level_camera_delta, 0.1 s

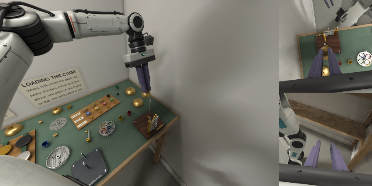R 213 659 18, -78 46 44, 49 0 87, 30. L 32 283 372, 21 94 -26, -78 0 -63, 15. Base. Camera 1361, 0 64 77, 100 0 0

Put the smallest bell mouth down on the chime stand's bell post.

R500500500 L511501487501500501485 B500500500
